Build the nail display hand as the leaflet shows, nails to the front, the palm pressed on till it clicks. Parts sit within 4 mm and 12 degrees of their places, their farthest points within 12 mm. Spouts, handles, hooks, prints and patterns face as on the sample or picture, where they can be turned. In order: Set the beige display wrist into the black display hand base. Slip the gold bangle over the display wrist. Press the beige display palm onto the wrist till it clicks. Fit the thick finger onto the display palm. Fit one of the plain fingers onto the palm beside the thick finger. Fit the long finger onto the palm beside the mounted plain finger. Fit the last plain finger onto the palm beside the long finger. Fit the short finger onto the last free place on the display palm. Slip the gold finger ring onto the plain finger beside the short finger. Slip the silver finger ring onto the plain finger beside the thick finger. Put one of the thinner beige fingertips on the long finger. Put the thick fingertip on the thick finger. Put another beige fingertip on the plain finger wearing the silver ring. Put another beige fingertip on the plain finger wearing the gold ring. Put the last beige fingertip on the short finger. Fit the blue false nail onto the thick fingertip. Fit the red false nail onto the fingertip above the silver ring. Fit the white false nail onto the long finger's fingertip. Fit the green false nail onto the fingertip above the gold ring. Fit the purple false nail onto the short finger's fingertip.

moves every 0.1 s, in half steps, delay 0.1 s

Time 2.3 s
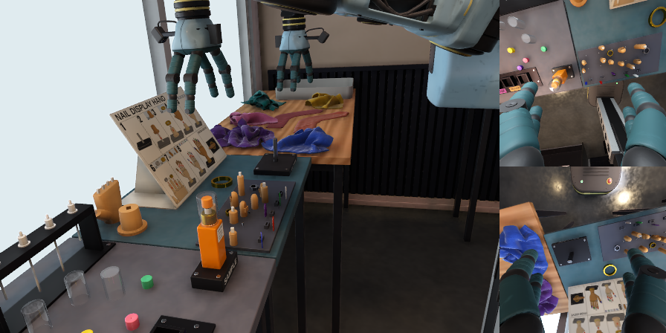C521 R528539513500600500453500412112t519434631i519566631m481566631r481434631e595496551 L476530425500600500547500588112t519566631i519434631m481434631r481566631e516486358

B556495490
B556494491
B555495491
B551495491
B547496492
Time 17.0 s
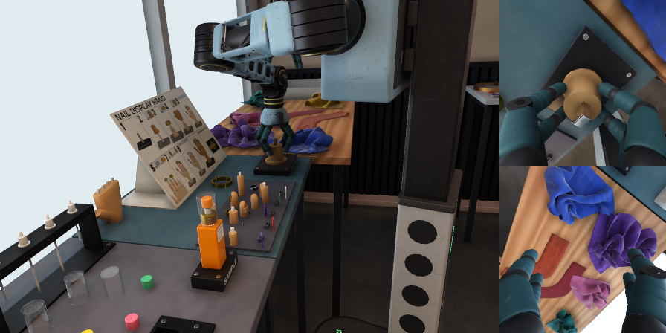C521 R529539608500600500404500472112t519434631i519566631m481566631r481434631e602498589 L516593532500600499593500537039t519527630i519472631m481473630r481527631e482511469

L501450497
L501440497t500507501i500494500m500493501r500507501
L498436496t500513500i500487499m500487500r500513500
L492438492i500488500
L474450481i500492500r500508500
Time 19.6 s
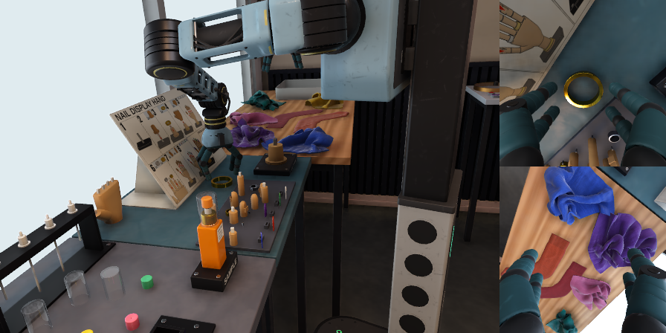C521 R530539608500600500404500472112t519434631i519566631m481566631r481434631e603498589 L473599505500600500593500537065t519541631i519459631m481459631r481541631e464510437

L501528497
L501518497
L501508497
hold
Lt499495500i500505500m500505500r500495500
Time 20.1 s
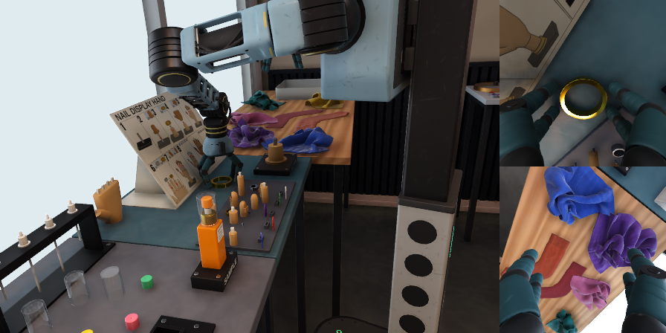C521 R530539608500600500404500472112t519434631i519566631m481566631r481434631e603498589 L473605505500600500593500537065t519541631i519459631m481459631r481541631e465513438

hold
Lt500495500m500505500r500495500
Lt500495500i500505500m500505500r500495500
Lt500495500i500505500m500505500r500495500
Lt500495500i500505500m500505500r500495500
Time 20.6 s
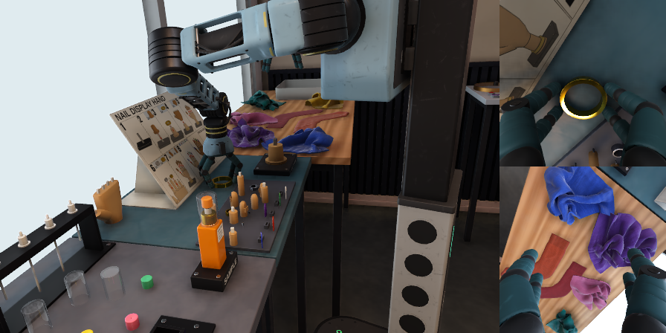C521 R530539608500600500404500472112t519434631i519566631m481566631r481434631e603498589 L474605505500600500593500537053t519534631i519465631m481465631r481535631e465513438

Lt500501500i500505500m500505500r500495500
Lt500501500i500501500m500501500r500495500
Lt500496499i500505499m500504499r500496499
Lt500491499i500511498m500511498r500489498
Lt500488498i500518496m500518496r500482496
Lt500489498i500518496
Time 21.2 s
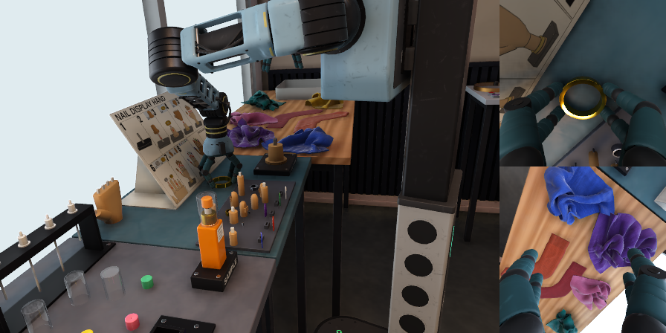C521 R530539608500600500404500472112t519434631i519566631m481566631r481434631e603498589 L473605505500600500593500537048t519532631i519468631m481468631r481531631e465513438

hold
hold
L501484497
L501470497
L504452500
L513440505
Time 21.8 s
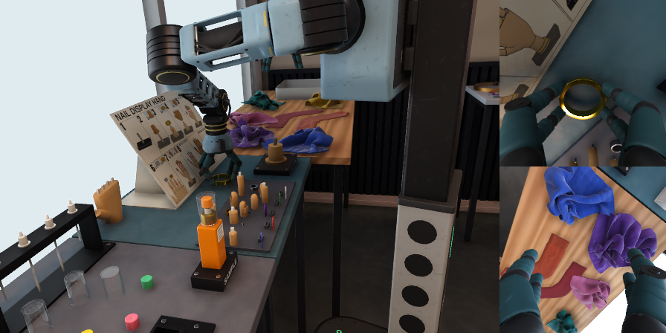C521 R530539608500600500404500472112t519434631i519566631m481566631r481434631e603498589 L474602505500600500593500537046t519531631i519469631m481469631r481530631e464512437

L533426521500502500500
L556418534500504500500
L577420547500506500500
L590426557500506500500
L599438562499506498500
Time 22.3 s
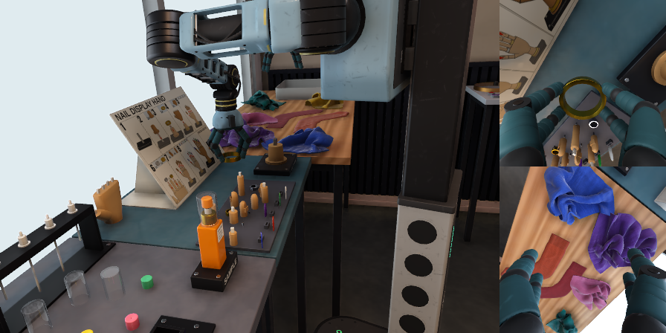C521 R530539608500600500404500472112t519434631i519566631m481566631r481434631e603498589 L484586511499600500594501535046t519531631i519469631m481469631r481530631e464505441

L601446563499506498500
L604458564500506500500
L604468564502508499500
L598486560
L585500550502506499500
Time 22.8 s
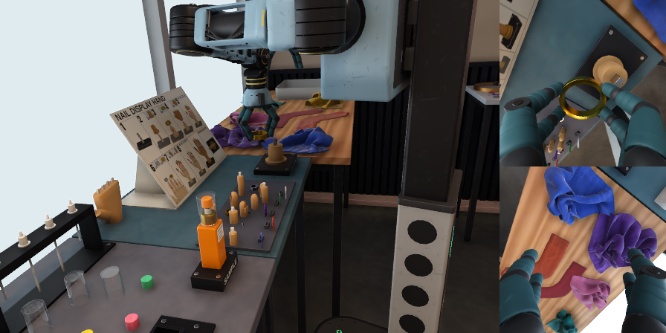C521 R530539608500600500404500472112t519434631i519566631m481566631r481434631e603498589 L505576526499600500595501530046t519531631i519469631m481469631r481530631e472502457

L558516534
L534524518
L514520507
hold
hold
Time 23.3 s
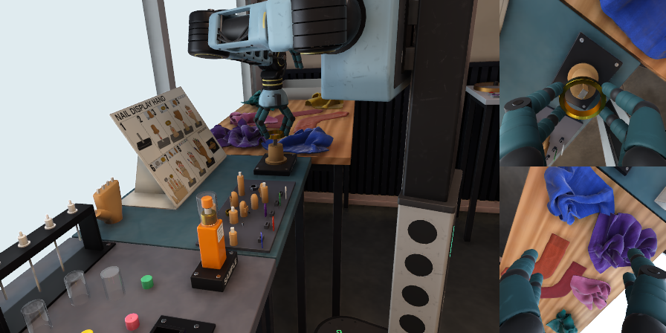C521 R530539608500600500404500472112t519434631i519566631m481566631r481434631e603498589 L516580532500600500596500528046t519531631i519469631m481469631r481530631e480505467

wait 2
L501500497
L501504497500502500500
L500510496
L500514496
L501520497
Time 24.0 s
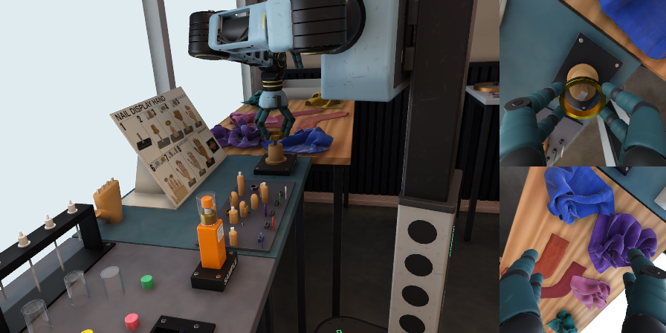C521 R530539608500600500404500472112t519434631i519566631m481566631r481434631e603498589 L516581532500600500596500528046t519531631i519469631m481469631r481530631e480505467

L501526497
L501534497
L500538496
L501540497
L503540497
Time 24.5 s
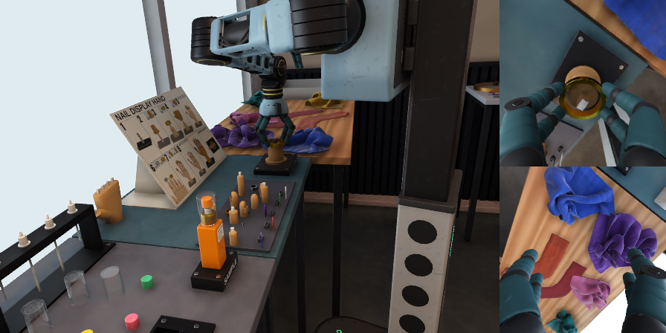C521 R530539608500600500404500472112t519434631i519566631m481566631r481434631e603498589 L515587532500600500596500528046t519531631i519469631m481469631r481530631e481509468

L501542497
L501540497
L500534496
L500526496
hold
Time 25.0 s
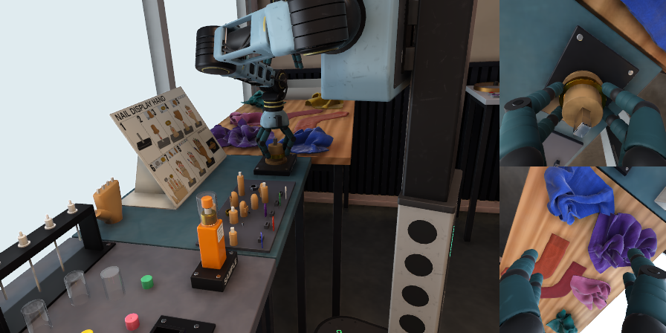C521 R530539608500600500404500472112t519434631i519566631m481566631r481434631e603498589 L516596532500600500596500528046t519531631i519469631m481469631r481530631e483513469

L501506497501500502500
hold
hold
hold
Lt500495499i500509498m500509498r500492498
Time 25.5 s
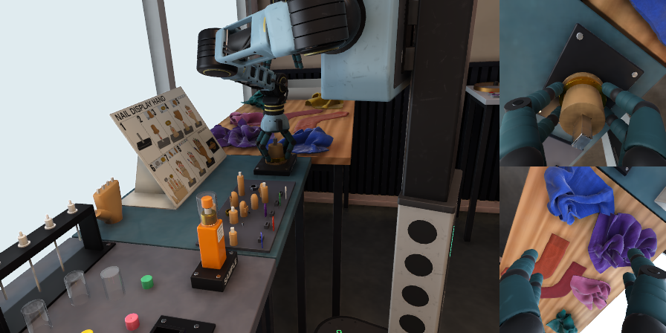C521 R530539608500600500404500472112t519434631i519566631m481566631r481434631e603498589 L516598532499600500596501527048t519532631i519468631m481469631r481531631e483514469

Lt500501500i500501500m500501500r500500499
Lt500502500i500498500m500498500r500502500
Lt500504500i500496500m500496500r500504500
Lt500506500i500493500m500493500r500507500
Lt500506500i500493500m500493500r500507500
Lt500503500i500496500m500496500r500504500
Li500499500
L501490497
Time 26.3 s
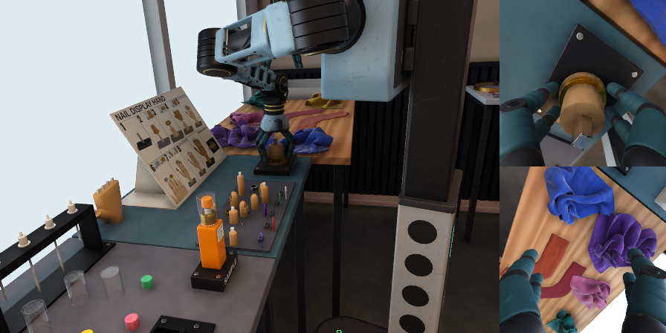C521 R530539608500600500404500472112t519434631i519566631m481566631r481434631e603498589 L516598532499600500596501528061t519539631i519461631m481462631r481539631e483514469

L501476497
L501458497e494472501
L501444497
L501434497
L501430497
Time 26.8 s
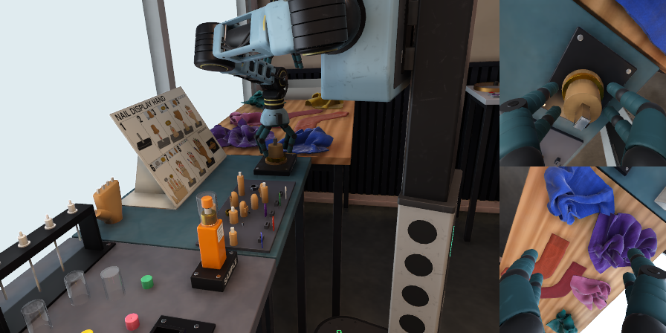C521 R530539608500600500404500472112t519434631i519566631m481566631r481434631e603498589 L516592532499600500596501528061t519539631i519461631m481462631r481539631e482510469

L496436495499498498500t500495500i500505500m500505500r500495500
L491442493500494500500
L476452484500482500500t500495500i500505500m500505500r500495500
L452462471500464500500t500495500i500505500m500505500r500495500
L429470452499446498500t500495500i500505500m500505500r500495500
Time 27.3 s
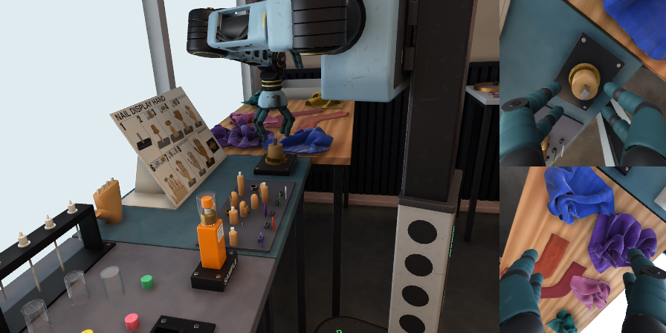C521 R530539608500600500404500472112t519434631i519566631m481566631r481434631e603498589 L514579532499600500595501531053t519534631i519465631m481466631r481535631e479503466

L414474437499430498500t500498500m500503500r500497500
L406476425498420501500t500495500i500509499m500509499r500491499
L410476419498416501500t500498500i500504499m500504499r500496499
L413476416498414501500t500493499i500510498m500510498r500490498
L415474415500414500500t500501500i500497500m500497500r500503500
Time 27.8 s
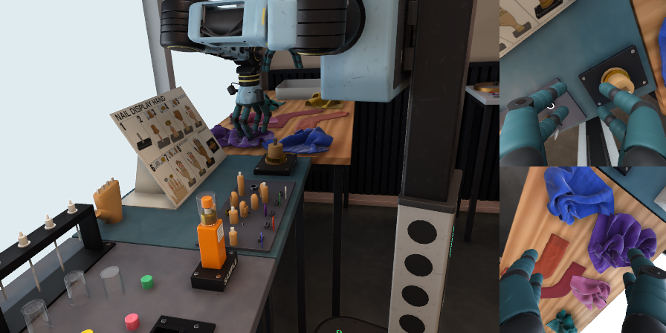C521 R529539607500600500404500472112t519434631i519566631m481566631r481434631e603498589 L497573519500600500568500573039t519528631i519473631m481473631r481527630e468499450

L415474410498414501500m500496501r500504501
L414474409498416501500t500504501
L414474407498416501500
L412472408500416500500e494482396
L409472407499414498500e501482397
